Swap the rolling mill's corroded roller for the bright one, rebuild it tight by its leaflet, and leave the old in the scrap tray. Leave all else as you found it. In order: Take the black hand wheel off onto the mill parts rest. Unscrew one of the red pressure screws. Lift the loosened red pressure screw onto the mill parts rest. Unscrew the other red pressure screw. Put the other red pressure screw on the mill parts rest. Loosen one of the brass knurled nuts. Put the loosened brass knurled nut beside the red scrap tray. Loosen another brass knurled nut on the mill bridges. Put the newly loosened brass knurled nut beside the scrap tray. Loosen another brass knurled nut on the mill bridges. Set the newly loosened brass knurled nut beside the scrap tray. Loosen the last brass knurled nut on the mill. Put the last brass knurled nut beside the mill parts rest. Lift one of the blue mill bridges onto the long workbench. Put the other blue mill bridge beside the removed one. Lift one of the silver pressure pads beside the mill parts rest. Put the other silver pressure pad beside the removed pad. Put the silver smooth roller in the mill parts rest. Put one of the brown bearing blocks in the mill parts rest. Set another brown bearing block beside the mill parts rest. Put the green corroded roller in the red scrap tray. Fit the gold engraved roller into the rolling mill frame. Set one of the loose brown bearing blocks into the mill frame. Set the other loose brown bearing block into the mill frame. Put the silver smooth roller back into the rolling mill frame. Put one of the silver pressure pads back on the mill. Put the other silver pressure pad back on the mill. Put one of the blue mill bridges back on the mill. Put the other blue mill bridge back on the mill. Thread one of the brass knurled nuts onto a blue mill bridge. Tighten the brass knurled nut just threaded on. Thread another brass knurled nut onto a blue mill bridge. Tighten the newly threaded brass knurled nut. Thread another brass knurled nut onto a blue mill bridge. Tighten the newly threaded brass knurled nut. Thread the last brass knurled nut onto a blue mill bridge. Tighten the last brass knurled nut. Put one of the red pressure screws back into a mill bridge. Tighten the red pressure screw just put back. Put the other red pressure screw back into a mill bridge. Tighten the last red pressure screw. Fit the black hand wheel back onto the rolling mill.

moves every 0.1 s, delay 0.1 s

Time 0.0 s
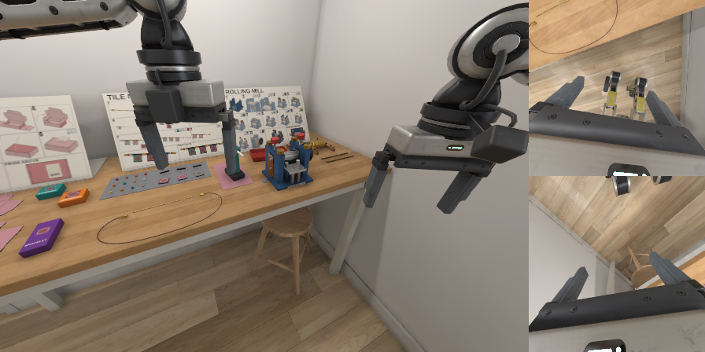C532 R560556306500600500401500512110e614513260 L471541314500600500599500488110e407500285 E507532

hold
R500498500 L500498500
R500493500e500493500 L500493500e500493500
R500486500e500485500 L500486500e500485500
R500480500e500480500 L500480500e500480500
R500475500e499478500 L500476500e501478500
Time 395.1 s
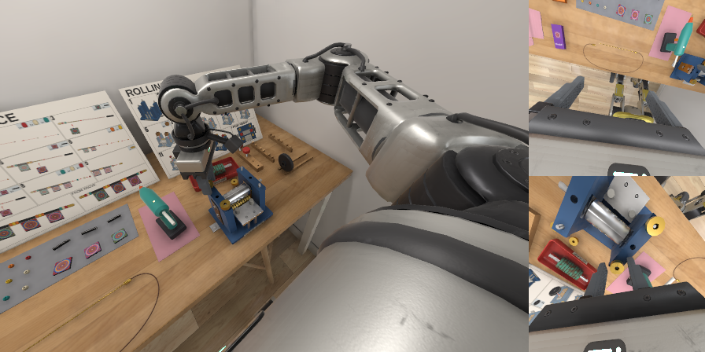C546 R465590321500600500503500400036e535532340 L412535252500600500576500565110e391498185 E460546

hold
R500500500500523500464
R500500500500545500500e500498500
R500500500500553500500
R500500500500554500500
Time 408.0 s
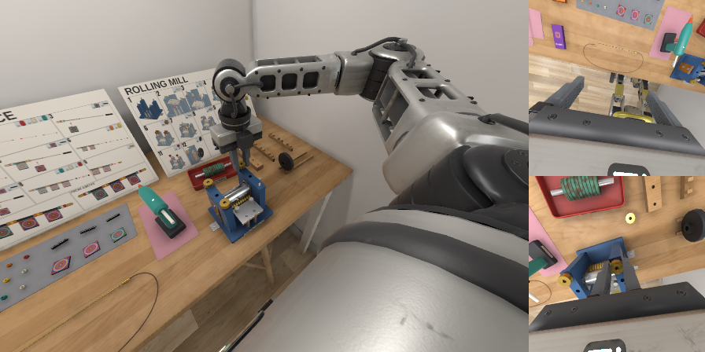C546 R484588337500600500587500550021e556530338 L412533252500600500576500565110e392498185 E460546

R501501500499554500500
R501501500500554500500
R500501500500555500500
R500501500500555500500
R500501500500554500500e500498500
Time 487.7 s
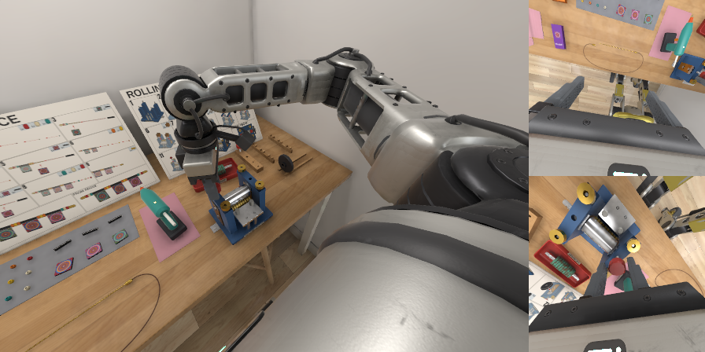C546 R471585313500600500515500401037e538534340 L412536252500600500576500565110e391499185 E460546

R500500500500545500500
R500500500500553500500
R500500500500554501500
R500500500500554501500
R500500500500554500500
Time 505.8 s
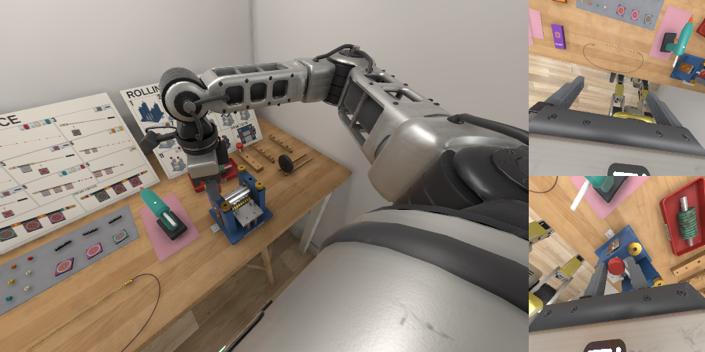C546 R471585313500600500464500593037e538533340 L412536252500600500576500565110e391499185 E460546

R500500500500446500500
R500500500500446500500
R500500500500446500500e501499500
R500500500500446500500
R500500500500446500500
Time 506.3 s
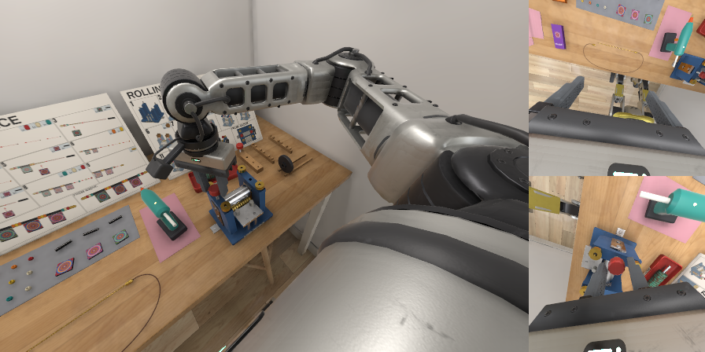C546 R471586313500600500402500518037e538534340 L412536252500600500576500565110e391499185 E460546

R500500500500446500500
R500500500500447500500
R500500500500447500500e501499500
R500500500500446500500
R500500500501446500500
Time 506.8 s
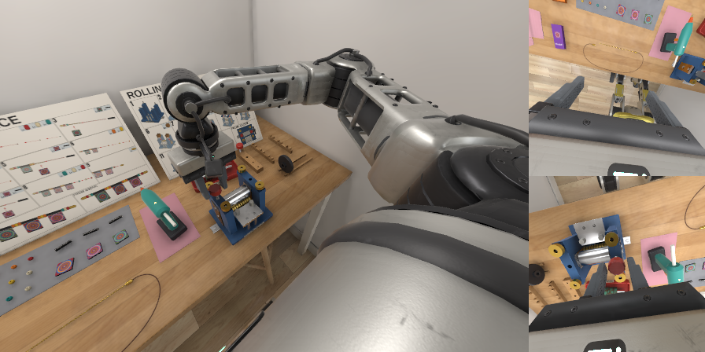C546 R471586313499600500440499420037e538534340 L412536252500600500576500565110e391499185 E460546

R500500500501446500500
R500500500500449499500
R500500500500468499500
hold
hold
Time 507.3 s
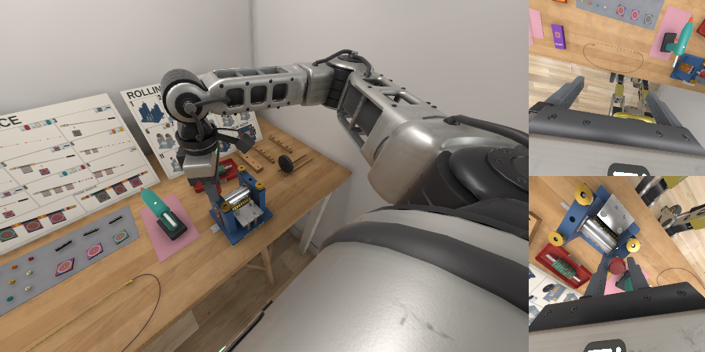C546 R471586313500600500514500401037e538535340 L412536252500600500576500565110e391499185 E460546

hold
hold
hold
R500501500
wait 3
R500500500500522500464e501497501
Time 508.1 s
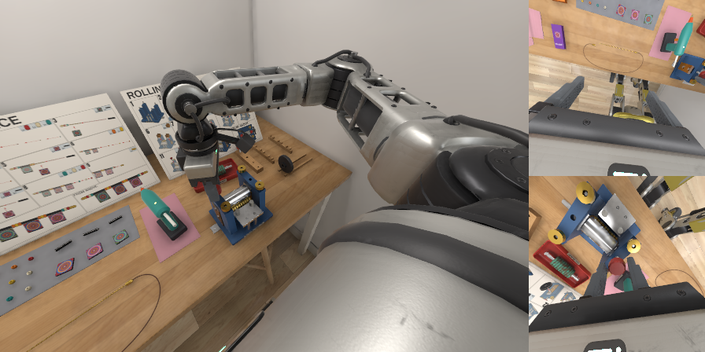C546 R471586313500600500515500401037e538535340 L412536252500600500576500565110e391499185 E460546

R500500500500545500500
R500500500500553500500
R500500500500554500500
R500500500500554500500
R500500500500554501500e501496500 Le501500500
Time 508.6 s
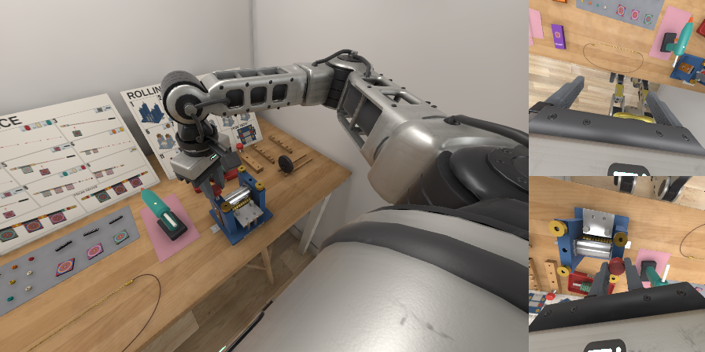C546 R471586313500600500445500416027e538535340 L412537252500600500576500565110e391499185 E460546

R500500500500554501500
R500500500500554500500
R500499500500554500500
R500499500500554500500
R500499500500554500500
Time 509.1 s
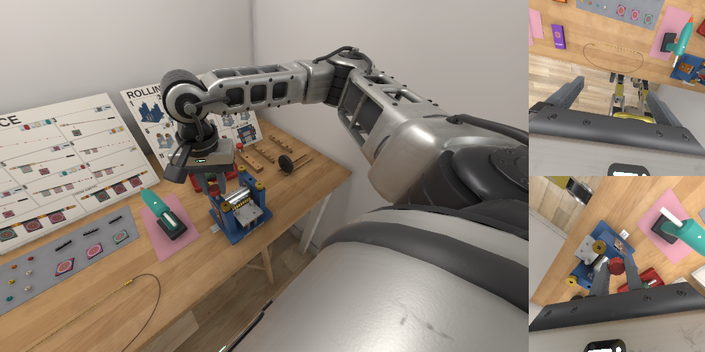C546 R471586313500600500400500503027e538534340 L412536252500600500576500565110e391499185 E460546

R500499500500554500500e501497500
R500499500500554500500
R500499500500554500500
R500499500500554500500
R499499500500554500500
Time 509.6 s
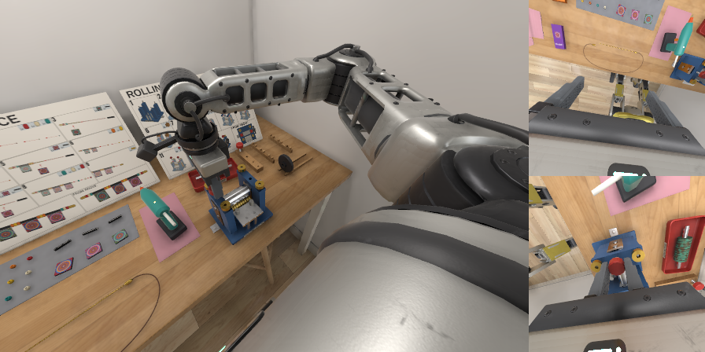C546 R471585313500600500449500586027e538533340 L412536252500600500576500565110e391498185 E460546

R499499500500554500500e500496500
R499499500500555500500
R500499501500556500500
R501500500500556500500
R501500500500556500500
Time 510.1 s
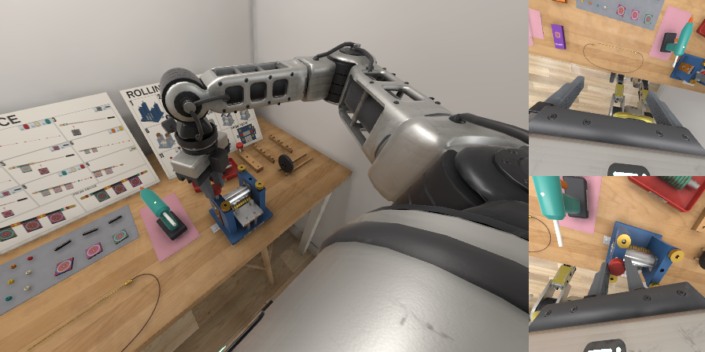C546 R471585313500600500546500589028e538532340 L412536252500600500576500565110e391498185 E460546

R500500500500555500500
R500500500500555500500e501495500
R500500500500556500500
R500500500500556500500
R500500500500555500500
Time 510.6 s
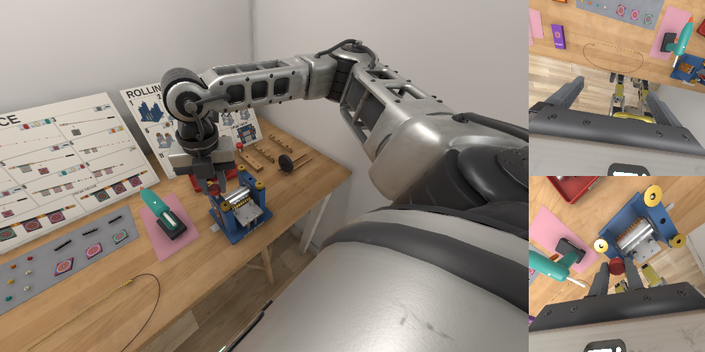C546 R471585313500600500600500508027e538531340 L412536252500600500576500565110e391498185 E460546

R500500500500555500500
R500500500500552500500
R500500500500534500500
hold
hold
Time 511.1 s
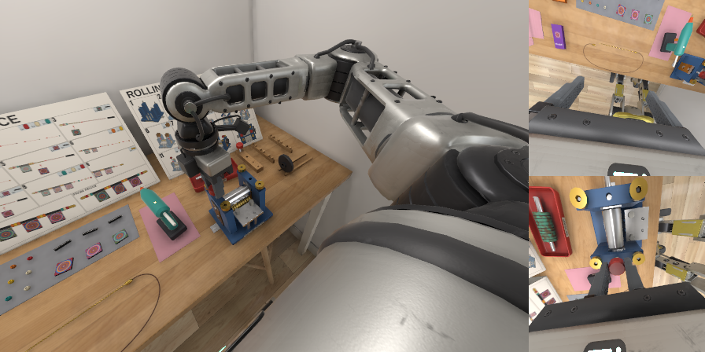C546 R471585313500600500570500429027e538531340 L412536252500600500576500565110e391498185 E460546

hold
R500500500500501500510
hold
hold
hold
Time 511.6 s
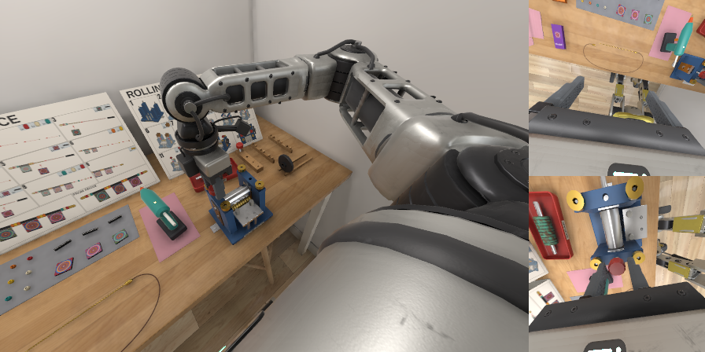C546 R471585313500600500568500427037e538531340 L412536252500600500576500565110e391498185 E460546

R500494500
R500482500
R500475507500492500500
R501474520500476500500
R502482534500463500500
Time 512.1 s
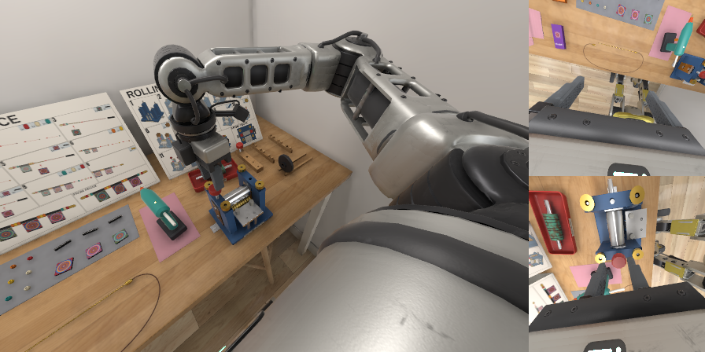C546 R471578315500600500575500434037e539529340 L412536252500600500576500565110e391498185 E460546

R502493543500456500500e513499500
R503503547500453500500e510503500
R503508548500452500500e507504500
R503511548501452500500e505506500
R502513548501451500500
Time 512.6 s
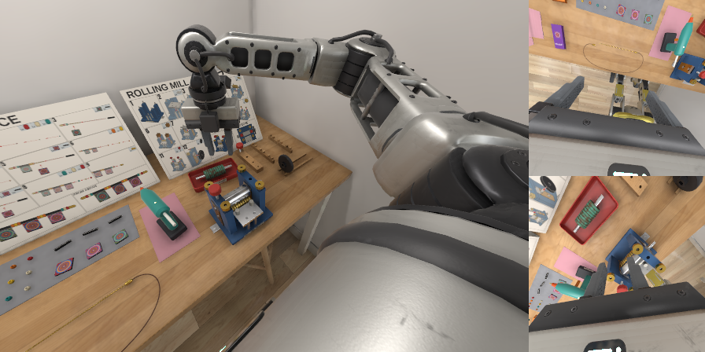C546 R473577342500600499598500520037e545529340 L412536252500600500576500565110e391498185 E460546

R502515547501451500500
R502517547501452500500
R503518547501452500500
R502520546500452500500
R502522545501452500500
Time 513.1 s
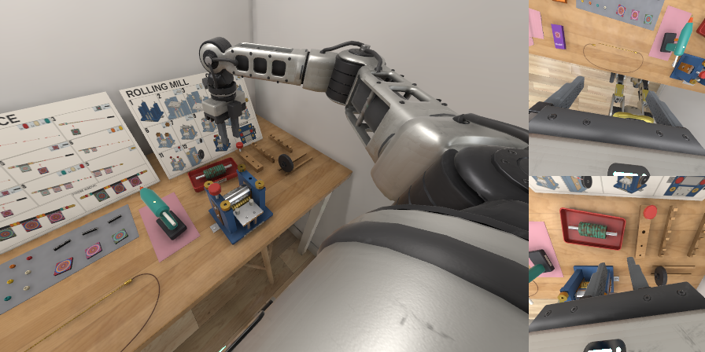C546 R474586368500600499545501589037e540534340 L412535252500600500576500565110e391498185 E460546

R502523544501453500500
R502524542501454500500
R501527537501457500500
R501529530501462500500
R500521518501476500500
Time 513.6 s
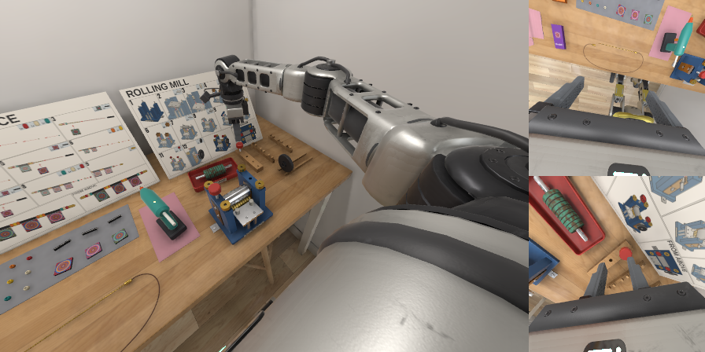C546 R475598387500600499472501596037e530538339 L412535252500600500576500565110e391498185 E460546

R499508507501491500500
R499501501
hold
hold
hold
R499509500
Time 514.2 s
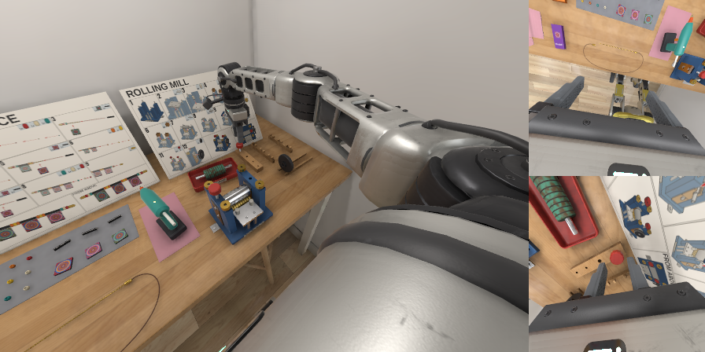C546 R475601390500600500459500591037e524540338 L412535252500600500576500565110e391498185 E460546

R499517500
R499521500500499501500
R500519500
R500512500
hold
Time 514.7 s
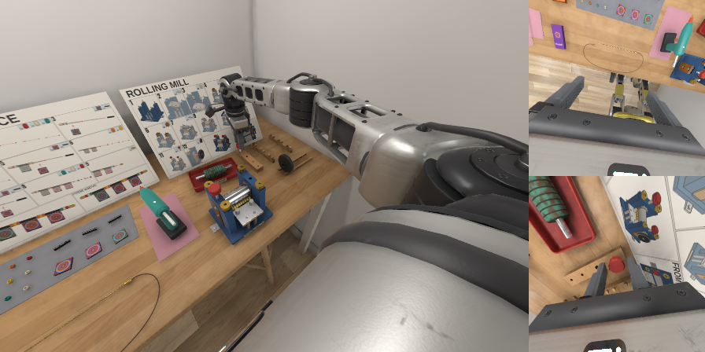C546 R475609390500600500458500591037e523544337 L412535252500600500576500565110e391498185 E460546

hold
hold
R500500500500500500464
hold
hold
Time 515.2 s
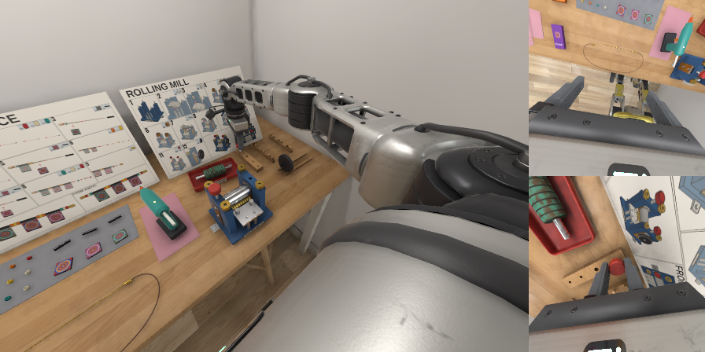C546 R475610390500600500458500591027e523545337 L412535252500600500576500565110e391498185 E460546

hold
R500493500
R500482500
R501475500
R500473500
R501472493499491500500
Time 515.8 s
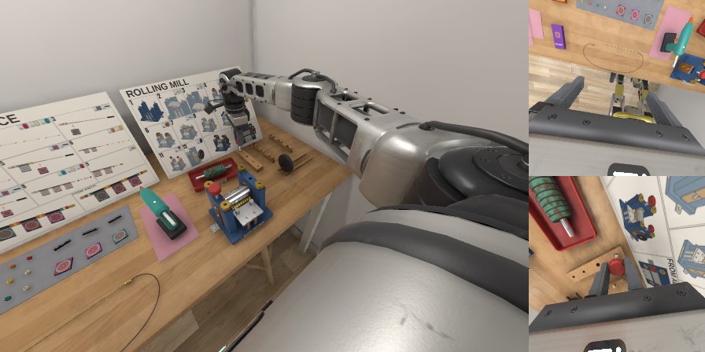C546 R475604390499600500458499591027e525542338 L412535252500600500576500565110e391498185 E460546

R505471481499475499500
R508472470500461499500
R510474462500453500500
R511477458499450500500e537488500
R511479456499450500500e532489499
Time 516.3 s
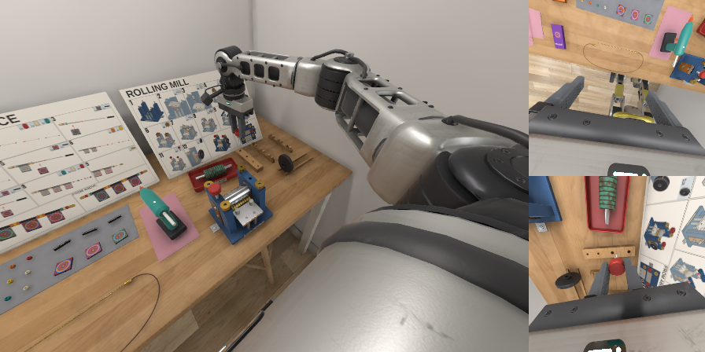C546 R478589379500600501418499558027e539535340 L412535252500600500576500565110e391498185 E460546

R511481456499450499500
R511482456499450499500
R511484455499449499500
R511486455499449500500
R511488455499450500500
